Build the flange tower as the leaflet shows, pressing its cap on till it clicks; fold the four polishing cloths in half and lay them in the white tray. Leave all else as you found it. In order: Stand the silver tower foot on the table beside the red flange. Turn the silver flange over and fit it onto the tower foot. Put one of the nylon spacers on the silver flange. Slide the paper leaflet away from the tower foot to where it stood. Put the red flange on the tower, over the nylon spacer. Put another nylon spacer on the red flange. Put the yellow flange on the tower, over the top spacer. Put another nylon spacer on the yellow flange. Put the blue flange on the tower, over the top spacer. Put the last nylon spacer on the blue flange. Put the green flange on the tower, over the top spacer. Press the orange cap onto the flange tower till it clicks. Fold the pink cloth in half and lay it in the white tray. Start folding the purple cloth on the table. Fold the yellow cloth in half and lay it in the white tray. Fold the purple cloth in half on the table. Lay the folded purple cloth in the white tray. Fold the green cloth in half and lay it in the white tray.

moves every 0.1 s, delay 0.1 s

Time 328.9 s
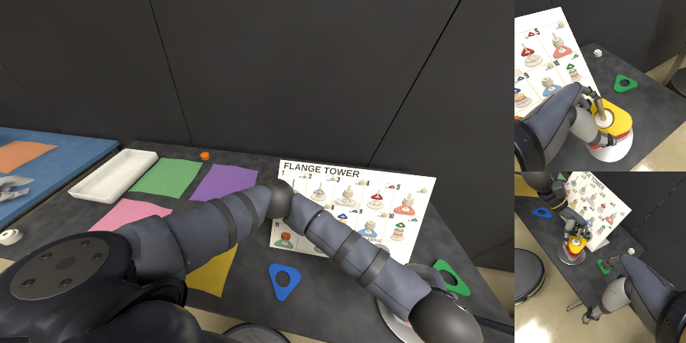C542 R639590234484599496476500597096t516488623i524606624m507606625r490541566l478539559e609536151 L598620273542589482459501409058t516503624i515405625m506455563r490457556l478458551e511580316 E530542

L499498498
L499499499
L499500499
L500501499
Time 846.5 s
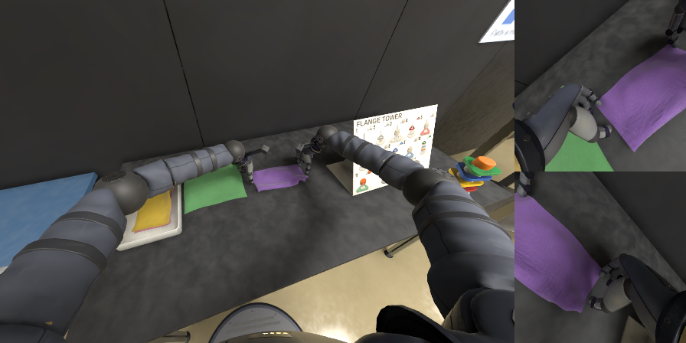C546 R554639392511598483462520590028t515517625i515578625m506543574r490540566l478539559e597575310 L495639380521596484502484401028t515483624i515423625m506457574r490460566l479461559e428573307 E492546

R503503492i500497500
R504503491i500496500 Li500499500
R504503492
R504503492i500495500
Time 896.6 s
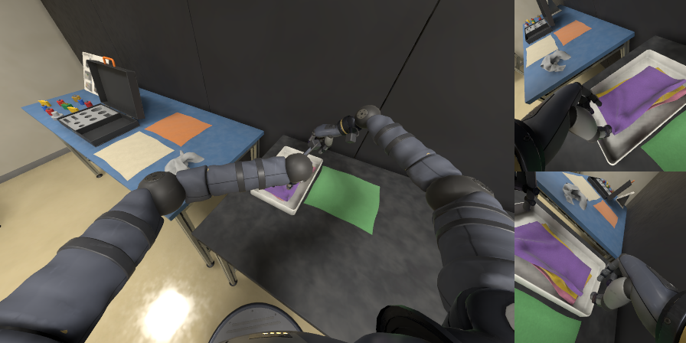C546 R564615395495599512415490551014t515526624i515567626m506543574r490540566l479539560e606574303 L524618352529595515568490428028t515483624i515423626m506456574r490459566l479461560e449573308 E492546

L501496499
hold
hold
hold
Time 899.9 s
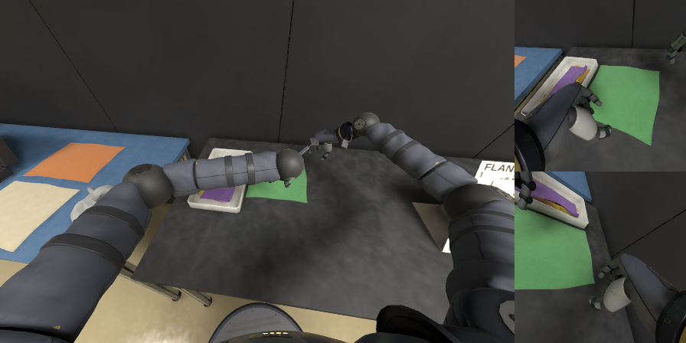C546 R563617389499600510428492569027t515518624i515576626m506543574r490540566l479539560e613574296 L522617354532594511555491417028t515483624i515423626m506456574r490459566l479461560e441570309 E492546

R497506485498515499500 L490502506501511499500
R498506485498515499500 L490502505501511499500
R497507485498515499500 L491502505501511499500
R494507485498515499500 L491503506501511499500e483497498
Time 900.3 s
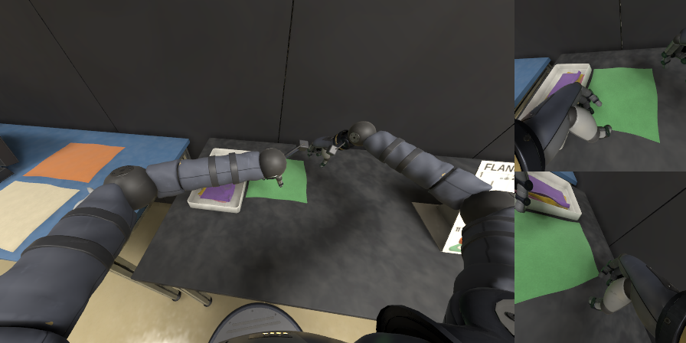C546 R562620382502600507445496584027t515517624i515576626m506543574r490540566l479539560e617574292 L518618356534594506539492408028t515483624i515423626m506456574r490459566l479461560e433570308 E492546

R492508485497516498500 L491503506501512499500
R490510486497516498500 L490503505501512499500
R487510486498515499500 L490504505500511499500
R486510486498515499500 L491505506500511499500
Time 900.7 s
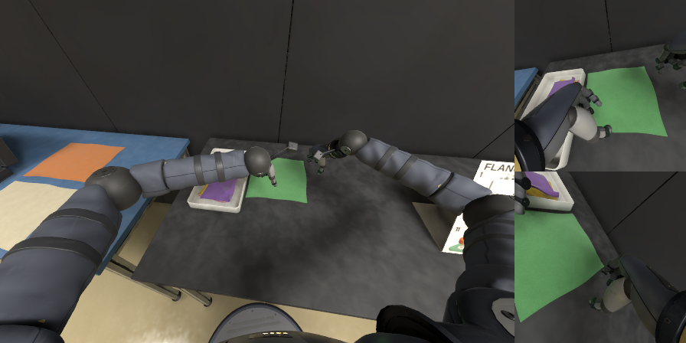C546 R559624376506600502466500594027t515517624i515576626m506543574r490540566l479539560e617575291 L514619359536593501522493403028t515483624i515423626m506456574r490459566l479461560e425570307 E492546

R486510486498515499500 L491504506501511499500
R486510486498515499500e490507508 L490504505501511499500
R486510485498515499500e489507509 L491504505501512499500
R486509486498516498500 L491504506501512499500
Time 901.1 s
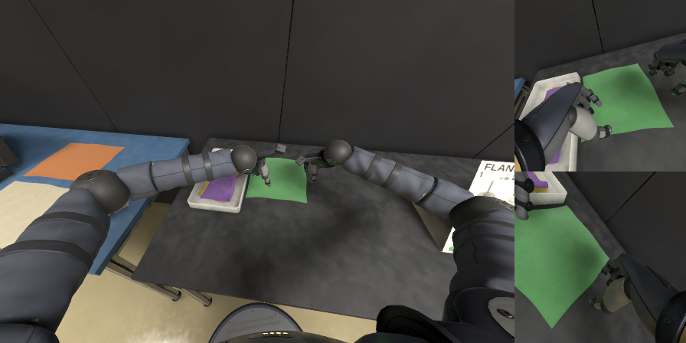C546 R553628369507600498488503599027t515517624i515576626m506543574r490540566l479539560e614579293 L510621361537593496506493400028t515483624i515423626m506456574r490459566l479461560e419571305 E492546

R487510486498515498500 L491504506501511499500
R490511489498511499500 L493504504501508500500
R494512493498507499500 L495504503501505500500
R497513496499504500500 L498504501
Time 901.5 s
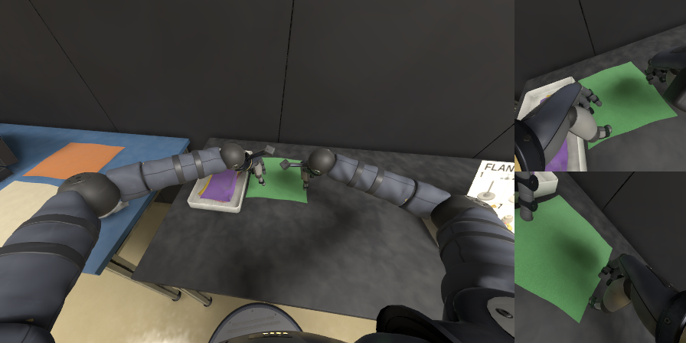C546 R548633364508600494509505599027t515517624i515576626m506543574r490540566l479539560e609583296 L507623363537593491490495401028t515483624i515423626m506456574r490459566l479461560e415571304 E492546

R499513499 L500505500500501500500
R500510500
R500507500 L500502499
hold
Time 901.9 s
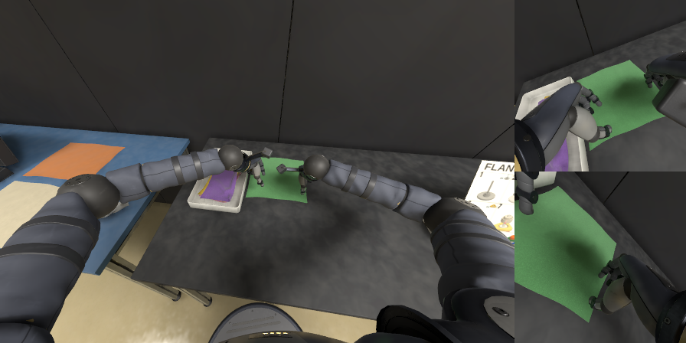C546 R547638363508599493513506599027t515517624i515576626m506543574r490540566l479539560e608586296 L506624363536593491487495401028t515483624i515423626m506456574r490459566l479461560e414572304 E492546

hold
L500500500
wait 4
R501500500
hold
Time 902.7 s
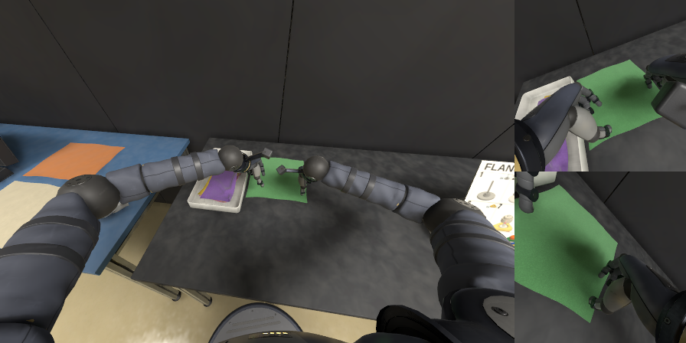C546 R547639363508599493513506599027t515517624i515576626m506543574r490540566l479539560e608586296 L506625363536593491487495401028t515483624i515423626m506456574r490459566l479461560e414572304 E492546

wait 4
R500501500
hold
hold
hold
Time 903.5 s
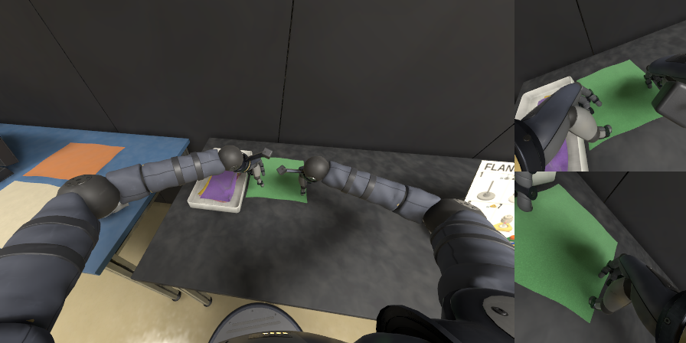C546 R547639363508599493513506599027t515517624i515576626m506543574r490540566l479539560e608586296 L506625363536593491487495401028t515483624i515423626m506456574r490459566l479461560e414572304 E492546

R500501499
hold
R501501499
R503500499
R505500498
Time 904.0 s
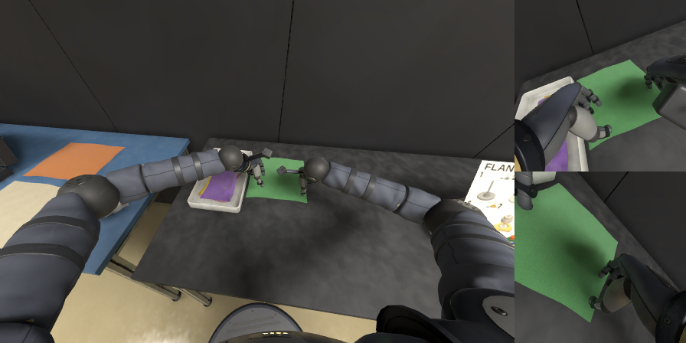C546 R548640363508599493513506599027t515517624i515576626m506543574r490540566l479539560e608586296 L506625363536593491487495401028t515483624i515423626m506456574r490459566l479461560e414572304 E492546

R506501497
R507501496
R508501496
R509501496i499500499
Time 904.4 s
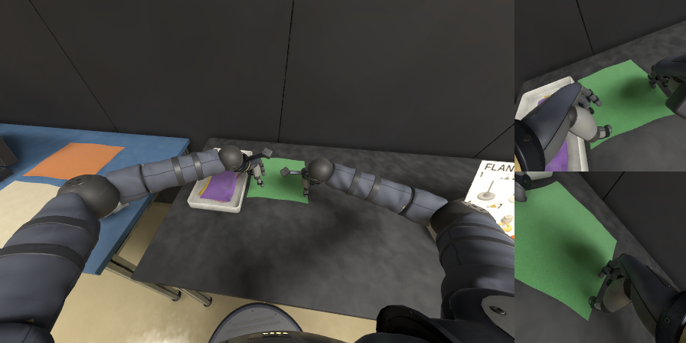C546 R550640361508599493513506599027t515517624i516577626m506543574r490540566l479539560e610585294 L506625363536593491487495401028t515483624i515423626m506456574r490459566l479461560e414572304 E492546

R510502495
R511502495
R510501495
R510501496
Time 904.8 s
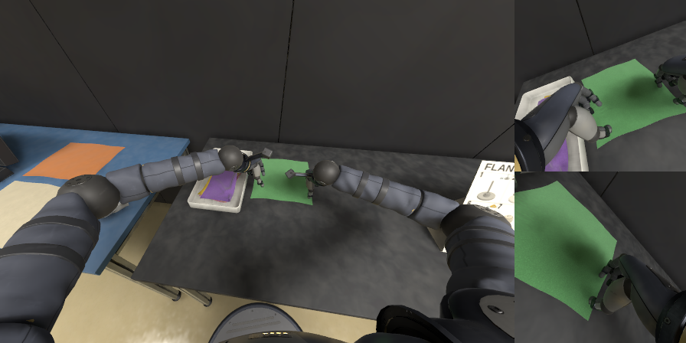C546 R554640359508599493513506599028t515517624i515577625m506543574r490540566l479539560e613584291 L506625363536593491487495401028t515483624i515423626m506456574r490459566l479461560e415572304 E492546

R509501496i500499500
R509501496
R509501496i500499501
R507501496
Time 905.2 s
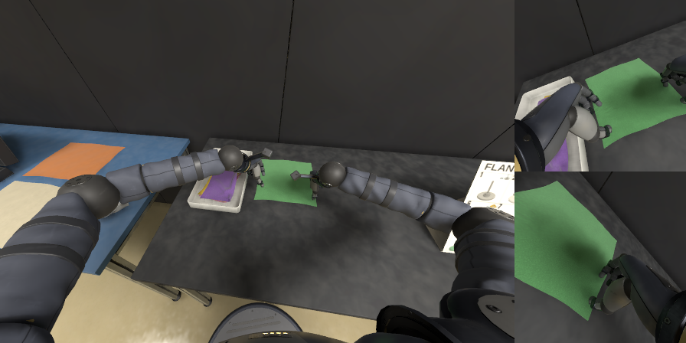C546 R558640358507599493513506599028t515517624i515577625m506543574r490540566l479539560e616583288 L506625363536593491487495401028t515483624i515423626m506456574r490459566l479461560e415572304 E492546

R506501497
R505502498i499499500
R503502499i499499500
hold
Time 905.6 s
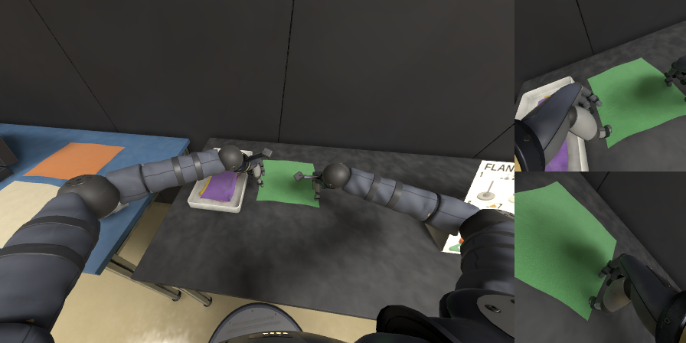C546 R560640357507600493513506599027t515517624i515576626m506543574r490540566l479539560e618582287 L506625363536593491487495401028t515483624i515423626m506456574r490459566l479461560e415572304 E492546

hold
L502505500500500501500
L503510501499500502500e506500502
L505516501499501504500e510501503
L505518502500501504500e512504503
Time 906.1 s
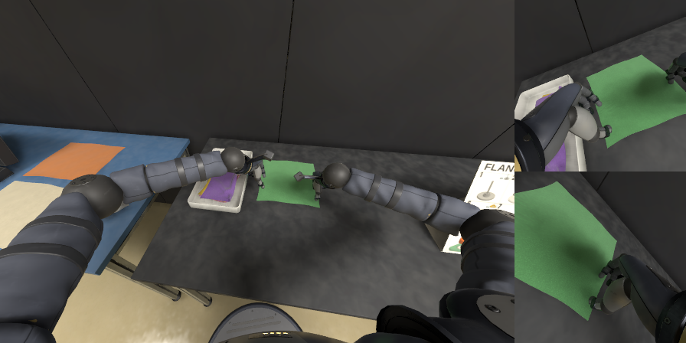C546 R560640357507600493513506599027t515517624i515576626m506543574r490540566l479539560e618582286 L507628364534593490487494401028t515483624i515423626m506456574r490459566l479461560e416572304 E492546

L505519501500500503500
Ri500499499 L502516501500500502500
L501514500
L501512500
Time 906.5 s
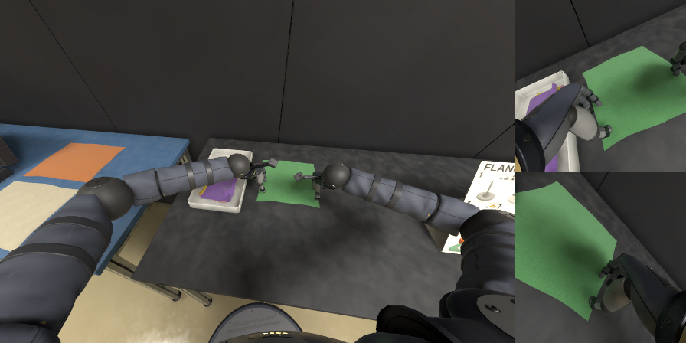C546 R560640357507600493513506599027t515517624i515576625m506543574r490540566l479539560e618582286 L508636364530595489486493401028t515483624i515423626m506456574r490459566l479461560e420575305 E492546

Ri499499500 L500509500
L500505500
hold
L500501500
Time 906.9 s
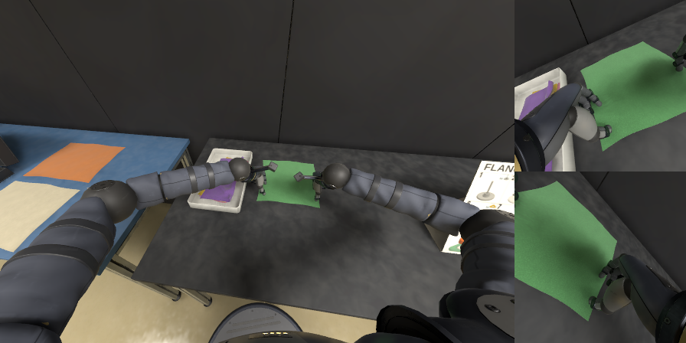C546 R560640357507599493513506599027t515517624i515576625m506543574r490540566l479539560e618582286 L508639364530595490487493401028t515483624i515423626m506456574r490459566l479461560e421577304 E492546

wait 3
Ri500499500
L500501499
hold
L500501500
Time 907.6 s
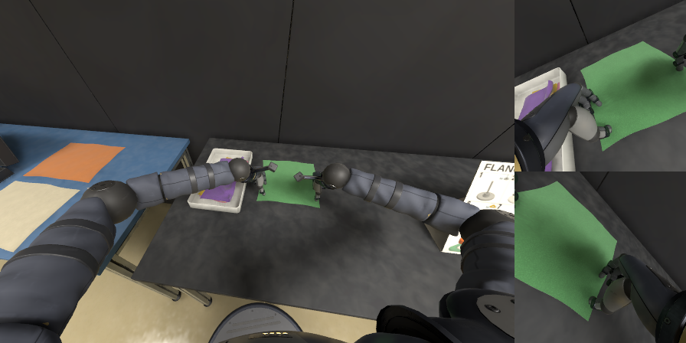C546 R560640357507599493513506599027t515517624i515576625m506543574r490540566l479539560e618582286 L508639364530595490487493401028t515483624i515423626m506456574r490459566l479461560e421577304 E492546

hold
Ri500499501 L501501500
R500500499 L501501500
L500501500
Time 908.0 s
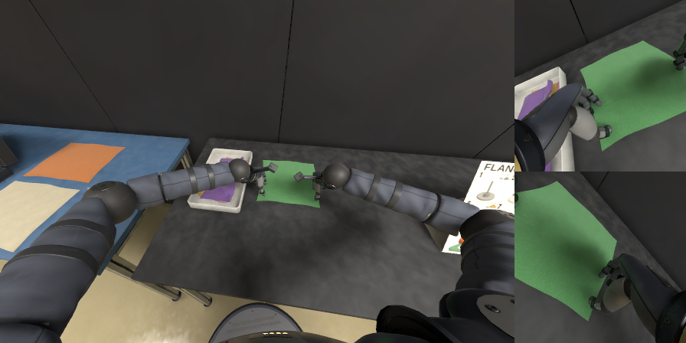C546 R560640357507599493513506599027t515517624i515576626m506543574r490540566l479539560e618582286 L508640364530595489487493401028t515483624i515423626m506456574r490459566l479461560e421578304 E492546

R501501501i500499500 L500501501
R501501503 L500501502
R501501504 L501502504
R501501505 L501502505
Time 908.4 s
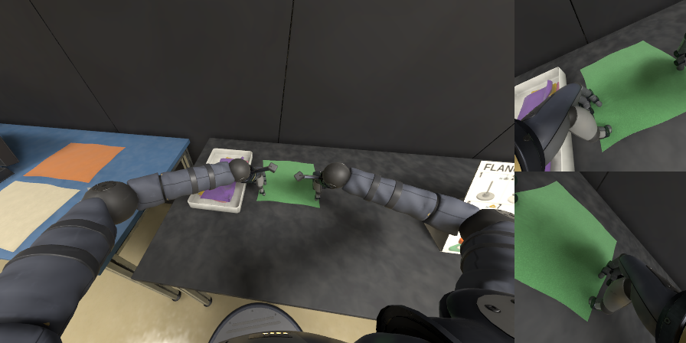C546 R560640357508599493513506599027t515517624i515575626m506543574r490540566l479539560e618582287 L508640364530595490486494401027t515483624i515425626m506456574r490459566l479461560e421578304 E492546

R501501505 L501501505i500498500
R500501505i500503500 L501502505i500496500
R500500506i500504500 L501502506
R500500506i500505500 L501502505i500495500
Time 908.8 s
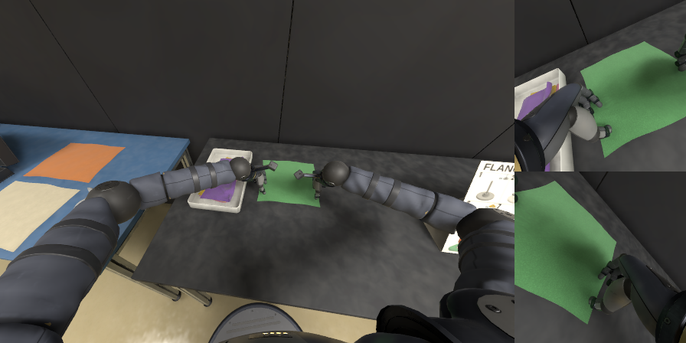C546 R561640359508599493513506599026t515517624i515573625m506543574r490540566l479539560e617582288 L508640367530595490486494401026t515483624i515427625m506456574r490459566l479461560e423578305 E492546

R501501506i499505500 L500502505
R501501505 L500502505i499493501
R500501504i499504500 L500502505
R500501504 L500502504i499493501
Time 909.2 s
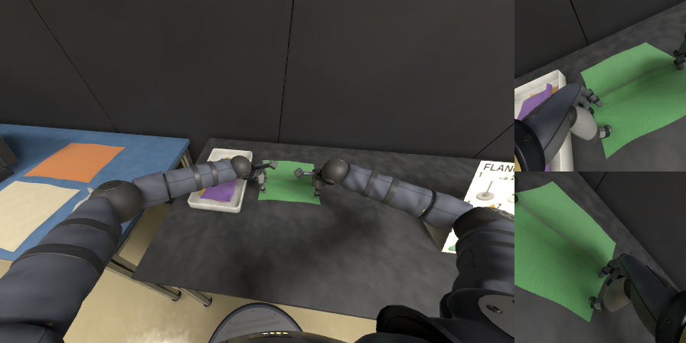C546 R561640361508599493513506599027t515517624i515576625m506543574r490540566l479539560e617582288 L509640368530595490486494401027t515483624i515426625m506456574r490459566l479461560e424578305 E492546

hold
Li499492500
hold
Li499492501
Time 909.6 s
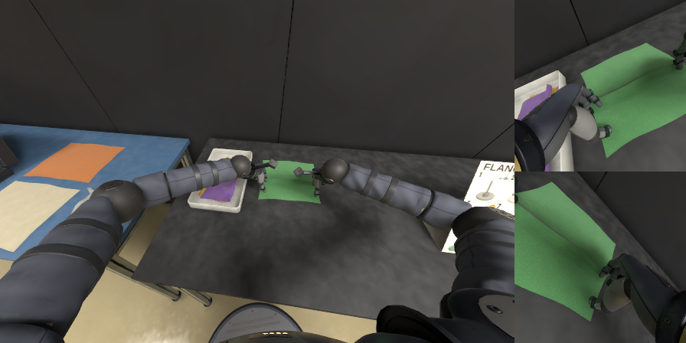C546 R561640362508599493513506599028t515517624i515577625m506543574r490540566l479539560e616582289 L509640369530595490486494401027t515483624i515425625m506456574r490459566l479461560e425578305 E492546

Ri500501500 Li499493501
Li499493501
hold
R500502501 L500503502i499493500
R500502502i501500500 L500503503
L500503504i499492500
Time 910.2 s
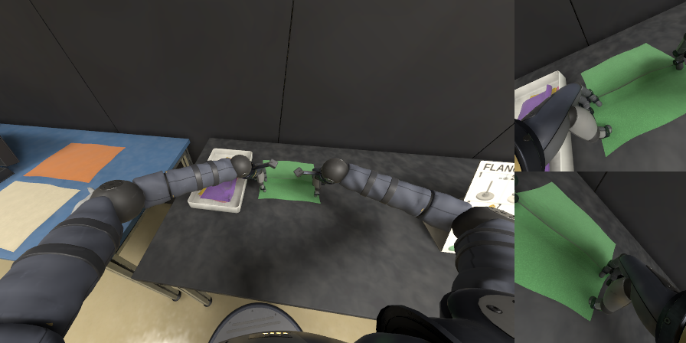C546 R561640362508599493513506599028t515517624i515577625m506543574r490540566l479539560e616582289 L509640369530595490486494401028t515483624i515424625m506456574r490459566l479461560e425578305 E492546

R500502503 L500503505
R500502504 L500503506
R500502504i500501501 L500503507
R501502504 L500503506i500496500
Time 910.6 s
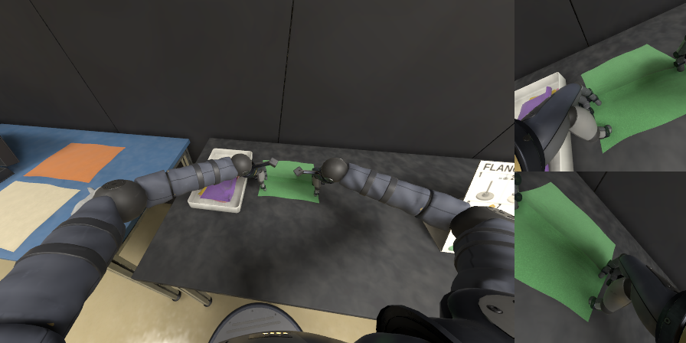C546 R561640363508599493513506599027t515517624i516575625m506543574r490540566l479539560e616583289 L509640371531595490486494401029t515483624i515421625m506456574r490459566l479461560e426578306 E492546

R501502504i499503501 L500503506i500497500
R501502504 L500503506
Ri499505500 L500503506i499497501
R501502503i499506500 L500503505i499496501
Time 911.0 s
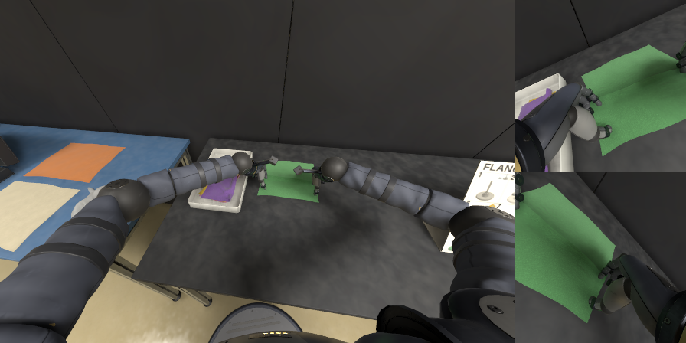C546 R561640364507599493513506599026t515517624i515573625m506543574r490540566l479539560e616583290 L509640373530595490486494401028t515483624i515423625m506456574r490459566l479461560e428578306 E492546

Ri499506500
Ri499506500
Li499492501
Ri500505501
Li499491500
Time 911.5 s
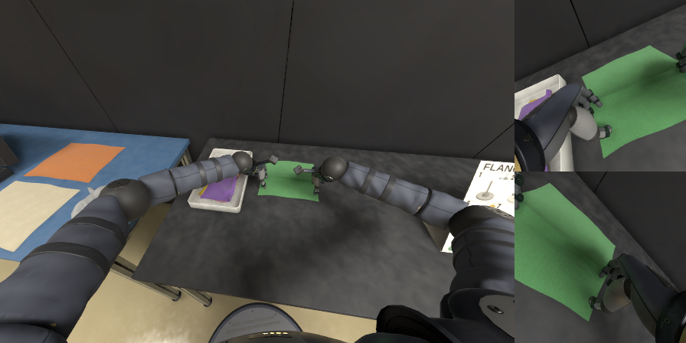C546 R561640365507599493513506599028t515517624i515577625m506543574r490540566l479539560e615583290 L510640374531595490486494401027t515483624i515426626m506456574r490459566l479461560e428578306 E492546

R501501501
R501498501 L499500502i499491500
R501495503i500503500 L499496502
R500491506i500500499 L500492504
R498490510i500497499 L501490507i500503500
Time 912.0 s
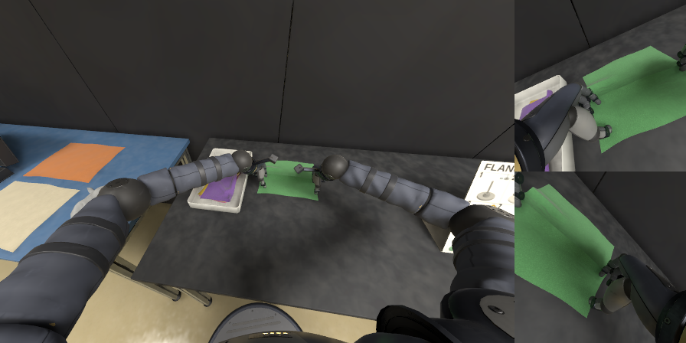C546 R561639365508599493513506599029t515517624i515580626m506543574r490540566l479539560e615582289 L509639374530595490487493401031t515483624i514417626m506456574r490459566l479461560e428577306 E492546

R497493518499500499500i500497500 L501493513500500501500i501506500
R498498523 L501498518i501506500
R498502520 L502503516i501504500
R499505512500501500500 L501505510
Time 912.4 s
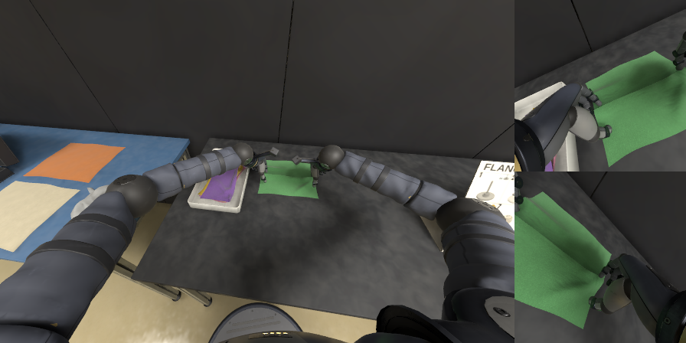C546 R561636373508599492513507599028t515517624i515577626m506543574r490540566l479539560e612582294 L510637380529595489487493401029t515483624i515422626m506456574r490459566l479461560e432576307 E492546

R499505505 L500505503
R499505501 L500505500500500500500
R500505500 L500505500
R501504500 L500504500
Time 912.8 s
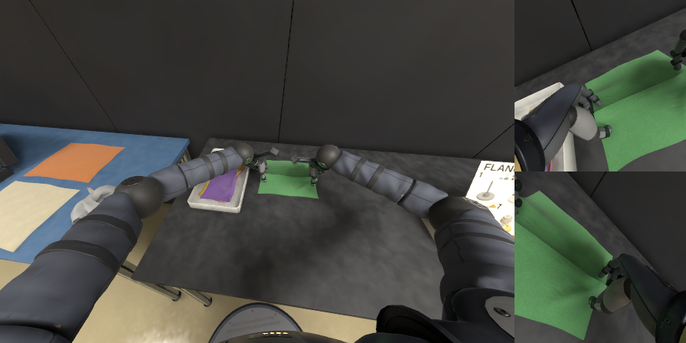C546 R560639375508599492514507599028t515517624i515577626m506543574r490540566l479539560e609584296 L510639382529595489486493401028t515483624i515424626m506456574r490459566l479461560e435577307 E492546

hold
hold
hold
Li500500499
hold
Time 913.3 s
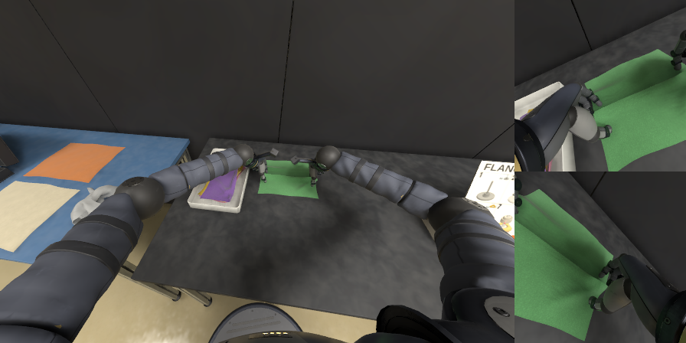C546 R560639375508599492514507599028t515517624i515577626m506543574r490540566l479539560e609584296 L510640382529595489486493401028t515483624i515423625m506456574r490459566l479461560e436577307 E492546

L499501500i499501499
L499501500
Li499501500
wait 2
Li500501501
R499501500
L500502500
R500501500
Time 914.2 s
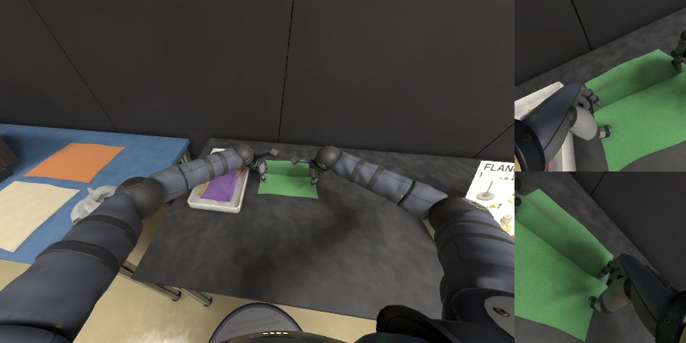C546 R560640375508599492514507599028t515517624i515577626m506543574r490540566l479539560e609584296 L510640382530595489486493401028t515483624i515424626m506456574r490459566l479461560e435578307 E492546

R500501500
R500502500
Li500499500
hold
R500502501
R500502503 L500502502
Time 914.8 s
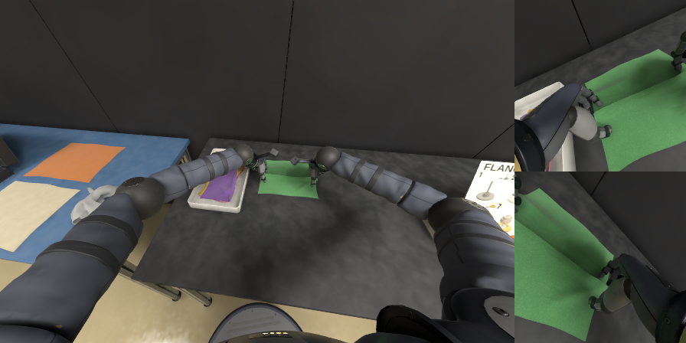C546 R560640375508599492514507599028t515517624i515577626m506543574r490540566l479539560e609584296 L510640382530595490487493401028t515483624i515424626m506456574r490459566l479461560e436578307 E492546

R500502504 L501502504
R501501506 L501503506i499498500
R501501509i500502500 L501502508
R501502510i500503500 L501502510i499494500
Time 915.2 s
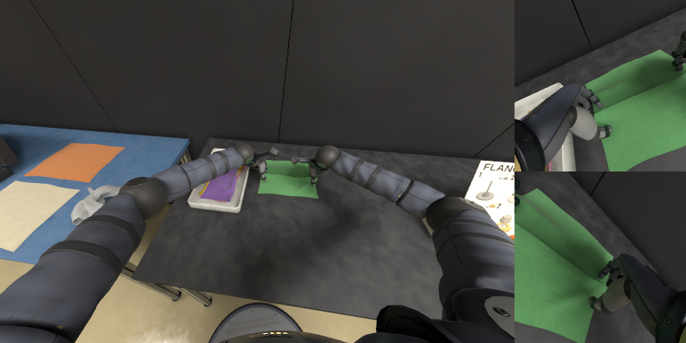C546 R561640377508599492514507599027t515517624i515575626m506543574r490540566l479539560e608585297 L510640384529595489487493401026t515483624i515429625m506456574r490459566l479461560e437578307 E492546

R501502510 L502502510i499492500
R501501510i500505500 L502502510
R501501510 L502502510i499491501
R501502510i500505500 L501503510i499492501
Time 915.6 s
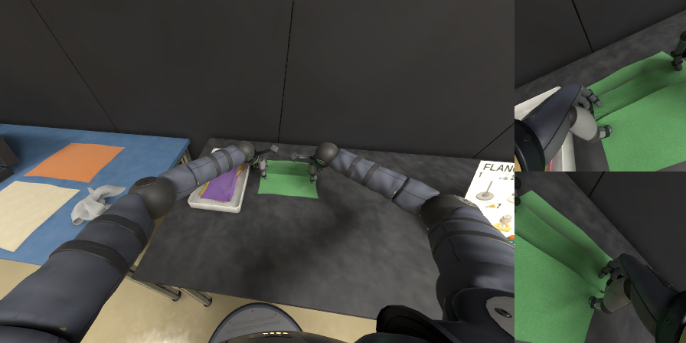C546 R561640381508599492514507599027t515517624i515575625m506543574r490540566l479539560e607585298 L511640388529595489486493401027t515483624i515426624m506456574r490459566l479461560e442578308 E492546

R501502508i499504500 L501503508i499491501
R501502506 L501503507
R501502505 Li499490501
Ri500502501 L500504503i499490501
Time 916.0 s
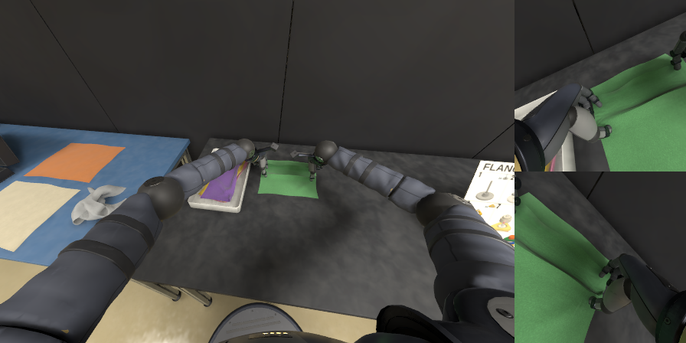C546 R562640384508599492514507599028t515517624i515578625m506543574r490540566l479539560e605585300 L511640391530595489486493401027t515483624i515426625m506456574r490459566l479461560e447578308 E492546

Li499489501
Li499488501
Ri500501500
Ri500501500 Li499488501
R500503501 L500503500i499487501
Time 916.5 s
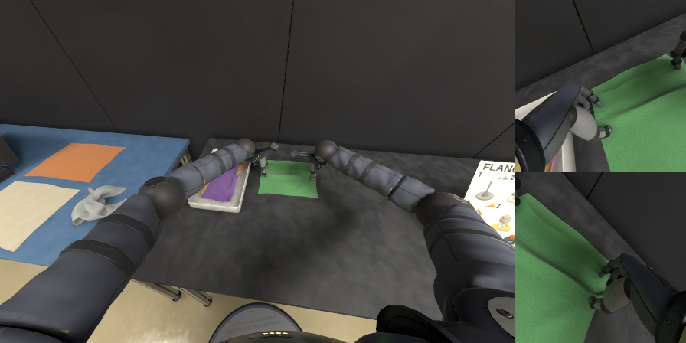C546 R562640384508599492514507599028t515517624i515578625m506543574r490540566l479539560e605585300 L511640391530595490487493401027t515483624i515426625m506456574r490459566l479461560e448578308 E492546

R500503500 L500503499
R499503499i500501500 L499504497i499488500
R499503498i500499500 L499504496
R500503497 L499504495
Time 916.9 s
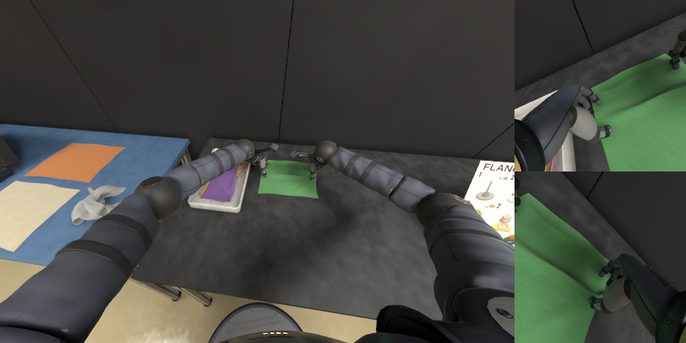C546 R561640384508599493514506599029t515517624i514579625m506543574r490540566l479539560e605585300 L511640389530595490487494401029t515483624i515421626m506456574r490459566l479461560e445578308 E492546

R500503497500500500500 L499504495500500500500
R500503497501500500500i501496500 L499504496501500500500i499496500
R500503498502500500500i501495500 L499504498502500500500i499499500
R500503498502500500500i501494500 L500503499i499501500
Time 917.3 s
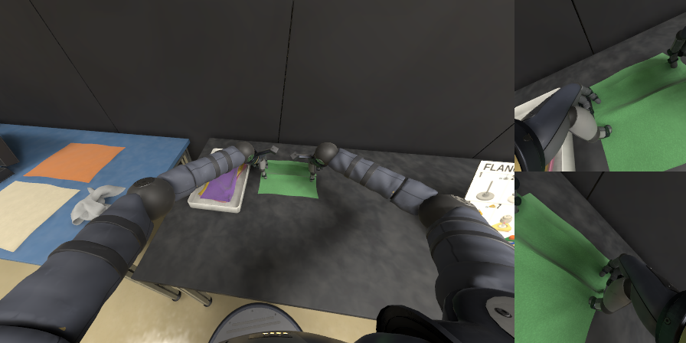C546 R561640382508599495514504599029t515517624i514580626m506543574r490540566l479539560e606585299 L511640387530595492486496401032t515483624i515415626m506456574r490459566l479461560e441578307 E492546

Ri501494500 L500502499501500500500i499503500
Ri501494500 Li499505500
Rt500505499i501494499m500500499l500500499 L499502500i500506500
Rt500510499i501490499m500500497r500500497l500500498 Lt500497500i500502500
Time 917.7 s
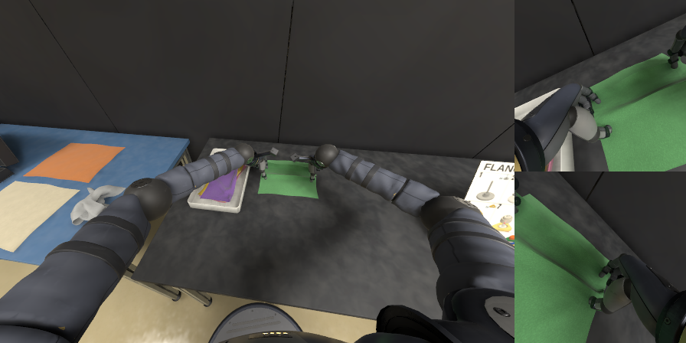C546 R561640382508600497514502599028t515517624i515578626m506543574r490540566l479539560e607585298 L511640387530595494486498401032t515483624i514416626m506456574r490459566l479461560e440578307 E492546

Rt500512498i501488498l501500497 Lt501489498i501510499m500500498r500500498l500500498
Rt500507499i500493499m500500497r500500497 Lt501481496i502519498m500500497r500500497
Rt500503500m500500497r500500497l501500497 Lt501479495i502523497m500500497l501500497
Rt500498501i500500501m500500497r500500497 Lt499509501i499501500m500501500r499500500l501500500
